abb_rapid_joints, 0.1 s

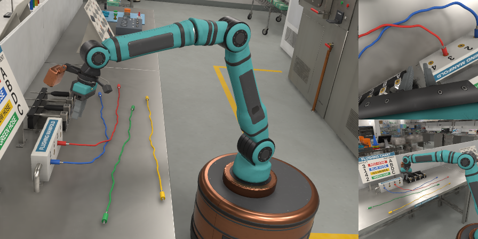R joints -4 19 81 1 64 39, 905 59 112, 26 3 -97, 55 82 17, 25. Camera 1182 1434 785, -40 -81 -43, -91 39 10
MoveAbsJ [-3.9,19.0,81.4,0.7,64.2,38.6], vmax, fine, tool0;
g_MoveTo 25.5;

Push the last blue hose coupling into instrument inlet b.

MoveAbsJ [0.8,13.1,90.0,-0.8,57.2,47.7], vmax, fine, tool0;
